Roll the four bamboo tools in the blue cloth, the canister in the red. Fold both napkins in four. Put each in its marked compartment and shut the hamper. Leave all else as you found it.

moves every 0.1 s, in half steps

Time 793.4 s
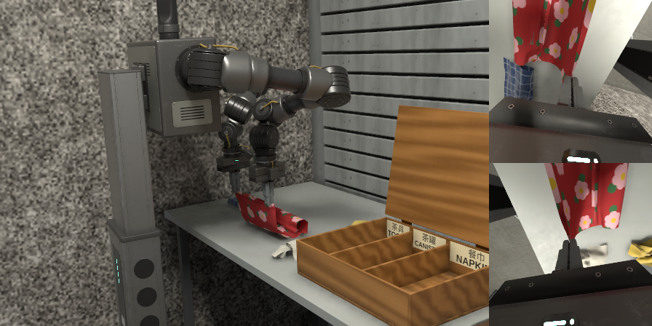C512 R514629689503600503585496553001e561537663 L487629731504600502415504447002e511535777

R556468536505500491500 L555470535505500491500
R558476536504500494500 L558476536504500494500
R560484537503500497500 L560484537505500496500
R560490537 L560490537
R560492537 L560492537500500500500
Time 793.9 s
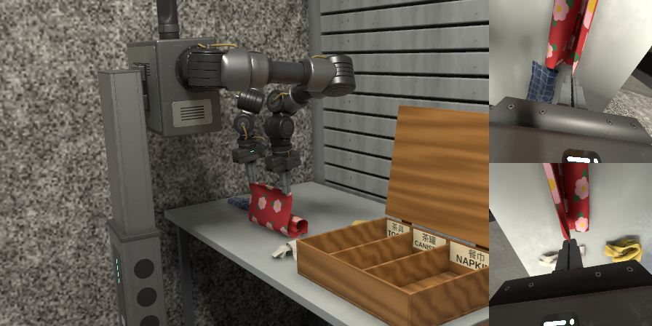C512 R529624698507600505584491553001e564529659 L502624741507600505415509447002e509526787

R558494536499500503500e503482492 L558494538496500502500
R558498538498500505500 L558500536495500504500
R558504536495500509500 L556506536494500507500
R555512535494500511500 L555512535492498512500
R554518533492500512500 L554516533490500513500
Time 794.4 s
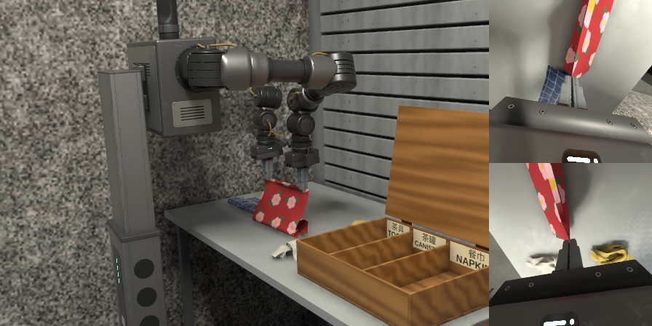C512 R544625708500600501585500553001e565527657 L517625750500600500415500447002e503524799

R554522533490500513500 L554522533490500513500
R547530532490500513500 L549532531492500512500
R543540529492500512500 L543540529492500512500
R537548525494500511500 L537548523492500512500
R533554520494500511500 L533554520492500512500
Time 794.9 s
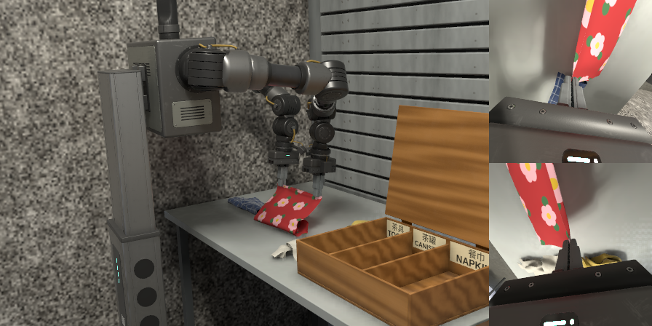C512 R555634715489599493584513553001e560533667 L528634757489599493416487447002e502530800

R527560516493500510500 L526560515494500511500
R521564513493500510500 L521562513495500509500
R512566508493500510500 L511566506493500510500
R503566501493500510500 L502566504493500510500
R495562498494500507500 L494560496495500509500
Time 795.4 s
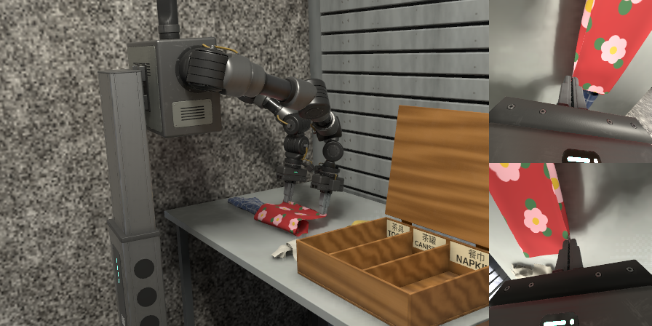C512 R559652717478597487582526552001e548547682 L532652760479597486418475449002e504544791

R491554495496500506500 L490552493496500506500
R492540492497500503500 L490540493497500503500
R493526494 L490528493499498503500
R495514498498500501500 L494514496
hold
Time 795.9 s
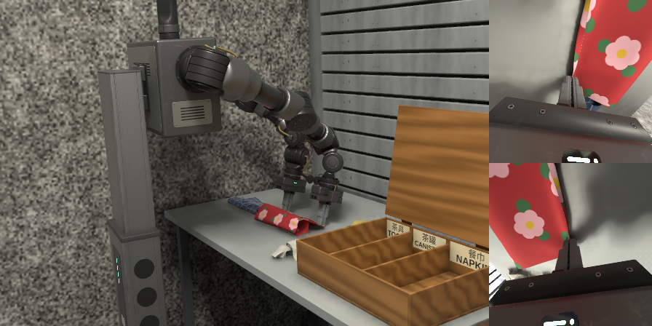C512 R557660716475596484581529551001e538557688 L530660758476596485419471449002e504551785

R500500500
L500500500498500501500
hold
hold
hold
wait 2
